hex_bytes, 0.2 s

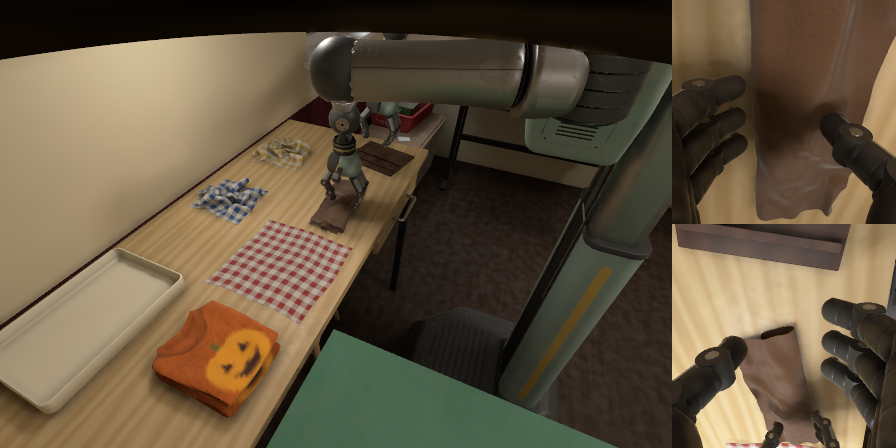R 128 525 1049, -8 100 5, 89 9 -45, 50, tips 0 -34 145, 23 33 147, 0 33 147, -23 33 147. L 26 615 856, 1 100 0, -94 1 33, 49, tips 0 34 145, 23 -33 146, 0 -33 146, -23 -33 147. Base. Camera 1446, 0 64 77, 100 -1 0

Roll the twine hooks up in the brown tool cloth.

80080080080080080099B8008008008008008008008008008008008007FD7F88538008008009548008008008007F08008007F08008007F0800800800800
